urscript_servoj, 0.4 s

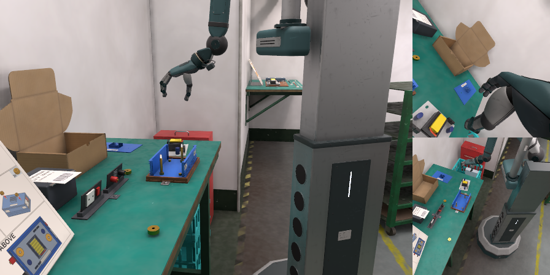R joints -66 47 127 -44 -12, 256 459 214, 20 16 -97, 24 95 21, 66, tips 15 7 125, 21 87 126, 4 87 126. Torso joints 858. Base. Camera -960 644 376, 94 -23 -26, -24 -97 -1
servoj([-1.1510, 0.8265, 2.2223, -0.7743, -0.2051])
rq_move(81)
set_thumb([0.015, 0.007, 0.125])
set_index([0.021, 0.087, 0.126])
set_middle([0.004, 0.087, 0.126])
set_torso([0.858])
set_base([0.000, 0.000, 0.0000])

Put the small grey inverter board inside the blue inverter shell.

servoj([-1.1492, 0.8116, 2.2296, -0.7669, -0.2062])
rq_move(80)
set_thumb([0.015, 0.006, 0.125])
set_torso([0.817])
set_base([0.000, 0.000, -0.0001])
